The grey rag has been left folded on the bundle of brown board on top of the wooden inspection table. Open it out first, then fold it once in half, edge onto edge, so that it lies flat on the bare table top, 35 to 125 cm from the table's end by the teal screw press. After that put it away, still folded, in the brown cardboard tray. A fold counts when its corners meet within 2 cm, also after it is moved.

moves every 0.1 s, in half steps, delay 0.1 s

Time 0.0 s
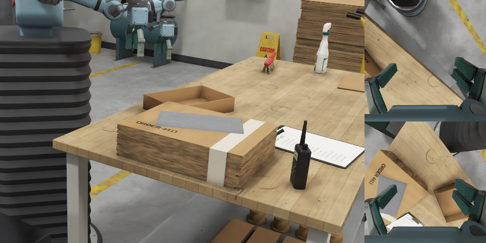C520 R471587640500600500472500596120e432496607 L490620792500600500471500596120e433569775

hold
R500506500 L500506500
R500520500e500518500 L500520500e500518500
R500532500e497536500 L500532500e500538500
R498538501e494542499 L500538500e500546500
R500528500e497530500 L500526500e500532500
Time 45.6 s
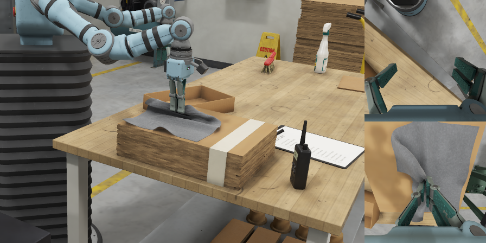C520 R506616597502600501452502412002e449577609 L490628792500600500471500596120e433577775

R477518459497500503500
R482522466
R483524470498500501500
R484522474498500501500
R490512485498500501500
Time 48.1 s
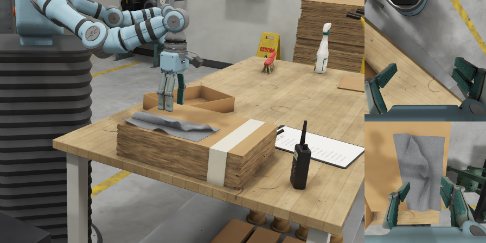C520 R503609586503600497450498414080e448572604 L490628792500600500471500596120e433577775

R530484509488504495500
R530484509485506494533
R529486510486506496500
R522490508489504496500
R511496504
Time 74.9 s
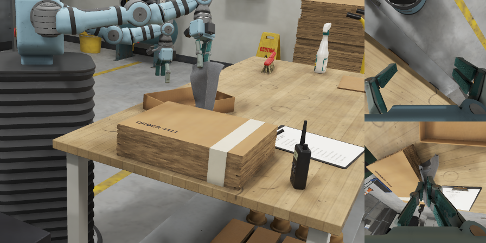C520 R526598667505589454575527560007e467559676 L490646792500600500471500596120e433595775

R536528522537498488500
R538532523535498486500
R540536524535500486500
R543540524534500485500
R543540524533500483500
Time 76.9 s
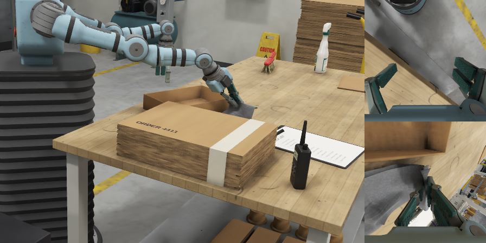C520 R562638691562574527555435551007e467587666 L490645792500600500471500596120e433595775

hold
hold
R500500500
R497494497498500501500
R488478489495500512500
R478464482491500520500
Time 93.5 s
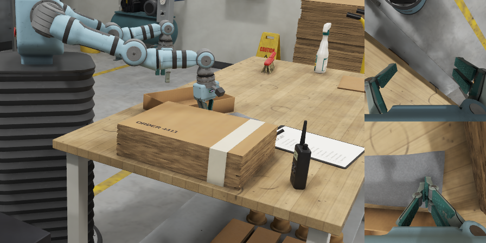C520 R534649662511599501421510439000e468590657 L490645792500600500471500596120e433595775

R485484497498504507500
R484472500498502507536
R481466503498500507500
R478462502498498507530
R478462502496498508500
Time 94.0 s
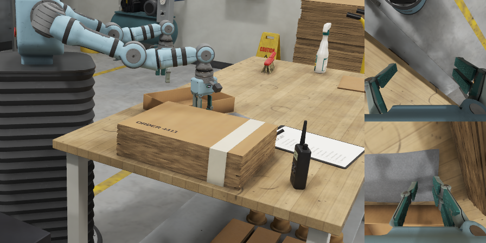C520 R530644661505600500420504441036e467592657 L490645792500600500472500596120e433595775

R481468503497498505500
R487480503
R493492501500500503500
hold
hold
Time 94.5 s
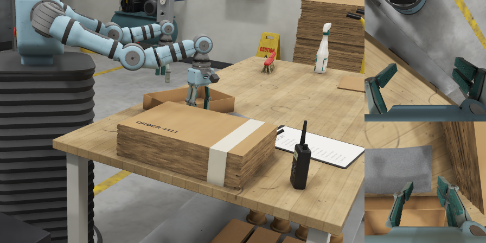C520 R526638662502600498420500439056e466593657 L490645792500600500471500596120e433595775

R498520501499500498496
R497540503499498498500
R494548502500498497500
R496544501501500494500
R500538500
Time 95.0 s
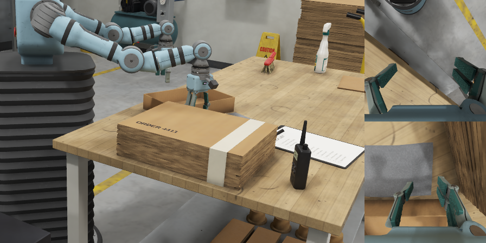C520 R525645662502600497421500439056e465597657 L490645792500600500471500596120e433595775

R500528500
R498514501
hold
R500512500
hold
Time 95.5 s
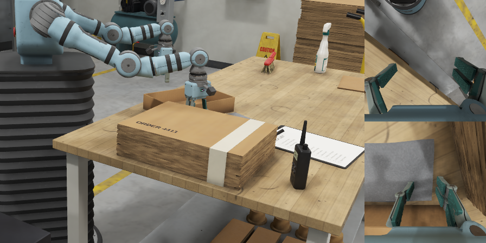C520 R525649662505600497421502439052e463600657 L490645792500600500472500596120e433595775

hold
R501512502498498501493
R504510505498498501486
R507510505500500500500
R507512505500500500490
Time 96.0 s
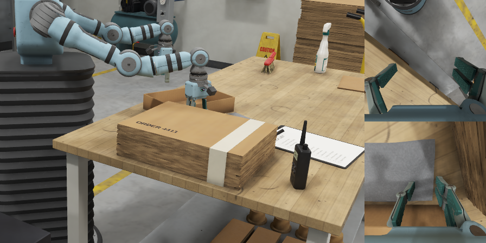C520 R525649663505600497421502438042e464599657 L490645792500600500471500596120e433595775

R507512505
R508512504498500501490
R509512505500500500490
R507512505500500500490
R505512503498500501496
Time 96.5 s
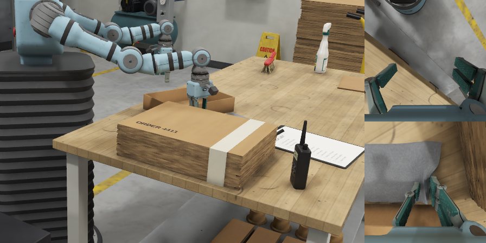C520 R527649664505600498421503438022e465597658 L490645792500600500471500596120e433595775

R505510503498500501496
R507512505
R507512505498500501491
R507512505500500503495
R507512505
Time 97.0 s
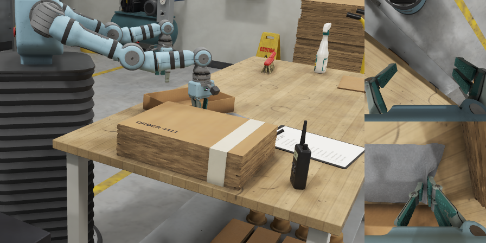C520 R529649665506600498421503438009e466594660 L490645792500600500471500596120e433595775

R505512503
R507512505500500500495
hold
R504512502
hold
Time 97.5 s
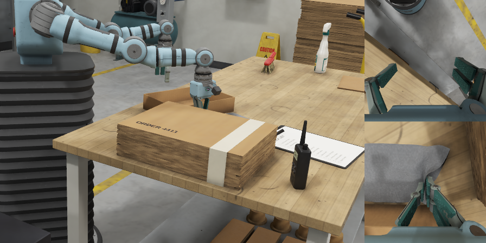C520 R530650666505600498421503438004e468588661 L490645792500600500472500596120e433595775

hold
R504496502498502501500
R505478503500502503500
R505458503
R503446503
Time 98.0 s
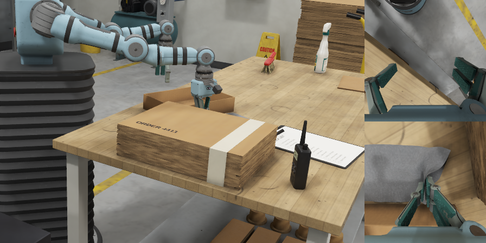C520 R530649666505600498421503439004e468586661 L490645792500600500471500596120e433595775

R503448503
R503456503
R501472502
hold
hold
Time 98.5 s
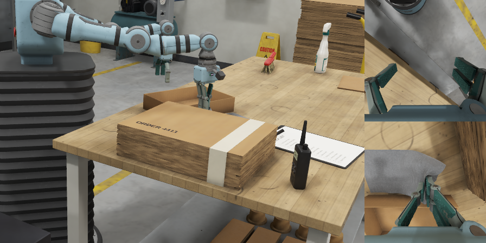C520 R532636667505600498421502439004e470580662 L490645792500600500472500596120e433595775

hold
hold
hold
R498498501 L500496500
R498490501e500484500 L500488500e500490500
R500476500e501468502 L500476500e500476500
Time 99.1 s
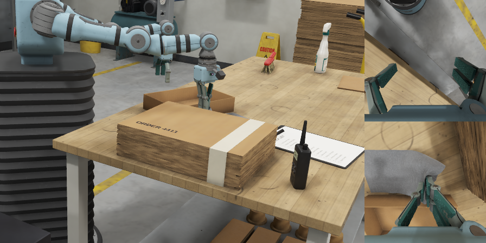C520 R532636667504600498421502439004e470580662 L490645792500600500472500596120e433595775

R499462498500498500500e500458500 L498464501e500464500
R496452498e500458500 L497454500e500458500
R497444500e500454500 L499444498e500452500
R498446501e500452500 L500446500e500452500
R497456500e500456500 L500456500e500456500
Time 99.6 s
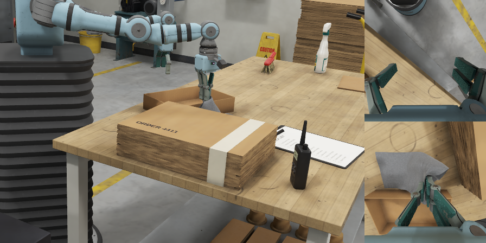C520 R532625667504600498421502438004e470569662 L490634792500600500471500596120e433585775

R499458498e500456500 L500456500e500456500
R500458500e500456500 L500456500e500456500
R500458500e500456500 L500458500e500458500
R498458501e500458500 L498460501e500460500
R497462500e500460500 L497464500e500462500
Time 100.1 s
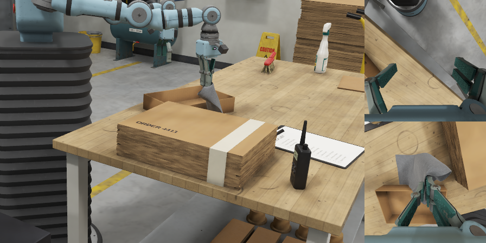C520 R532613667504600498421502438004e470557662 L490621792500600500471500596120e433573775

R497460500e500458500 L499460498e500458500
R500456500e500454500 L500456500e500456500
R500458500e500456500 L500458500e500458500
R499468498e500460500 L500468500e500462500
R499480498e500468500 L500480500e499468498
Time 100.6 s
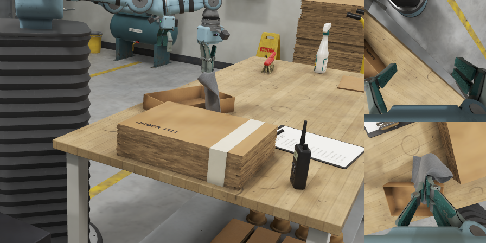C520 R532601667504600498421502438004e470545662 L490610792500600500471500596120e433561775

R500490500 L500490500
hold
hold
hold
hold
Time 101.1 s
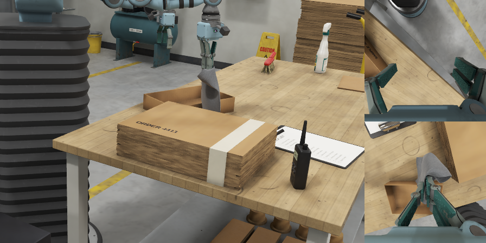C520 R532599667504600498421502438004e470542662 L490608792500600500471500596120e433557775

hold
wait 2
R500478500500504500500
R501454502501506502500
R501436504501510502500
R499428506502516499500
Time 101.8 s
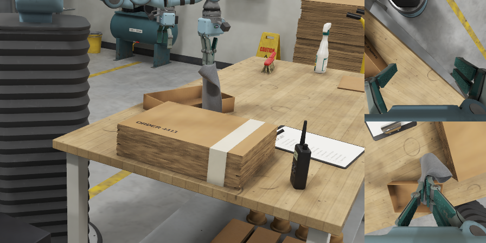C520 R532594667504600499420502440004e470538662 L490607792500600500471500596120e433557775

R498432507502524499500
R496442508503532500500
R496454511504536502500
R496466511503536500500
R496472511503536500500
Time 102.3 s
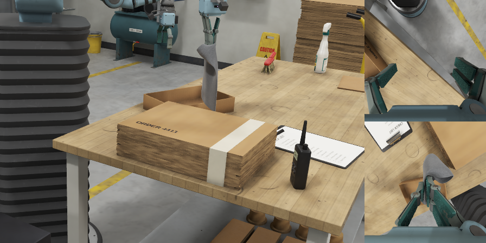C520 R532578670504600500408504461004e471528663 L490607792500600500471500596120e433557775

R496478514503538500500
R494482518504536502500
R494486518503536503500
R496490517501536502500e496490508
R496492517503538500500e499504508 Le500500500
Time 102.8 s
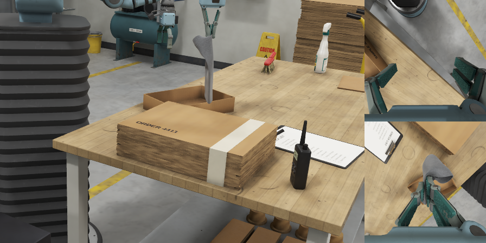C520 R531572674504600501400504494004e470523665 L490607792500600500471500596120e433557775

R496492517503536500500 L500498500
R493502516501536502500
R495492519501536502500
R494496521501538502500
R495496522503538500500
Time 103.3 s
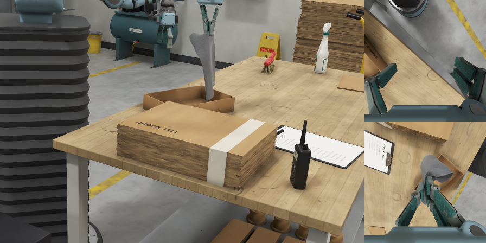C520 R530571678503600501404503529003e470523667 L490607792500600500471500596120e433557775

R495498522503536500500
R494500521503536500500
R494500521501536502500
R494500521501536502500
R494498521501536502500
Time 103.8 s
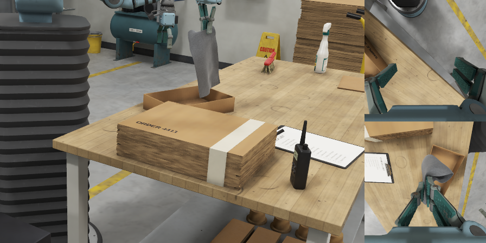C520 R529571684503600502420502560003e469524670 L490607792500600500471500596120e433557775

R495498522503538500500
R494498521503536500500
R494500521501536502500
R493500519500536500500e500508513
R494500518500536500500e498512510
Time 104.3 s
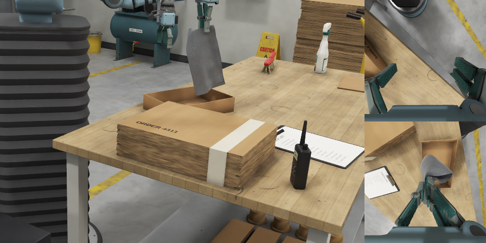C520 R527571690503600502445500583003e468523673 L490607792500600500471500596120e433557775

R494502518503536500500
R494500518503536500500
R494502518501538502500
R493500516501536502500
R493500516500536500500
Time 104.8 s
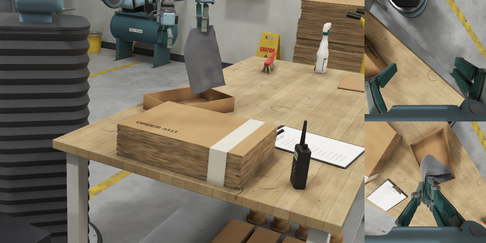C520 R526571695503600501476499597003e467524676 L490607792500600500471500596120e433557775

R494502518500536500500
R494502518501538502500
R493502516503538500500
R494502515503536500500
R493506514501536502500
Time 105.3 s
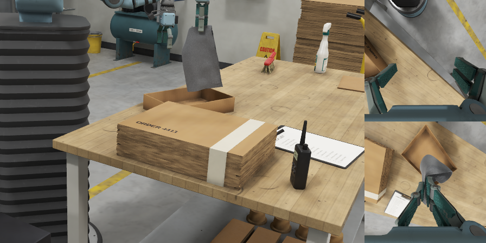C520 R524571700504600501511498599003e467526679 L490607792500600500471500596120e433557775

R493504514501536502500
R493504511500536500500
R493504511500536500500
R493504511501536502500
R493504511501538502500
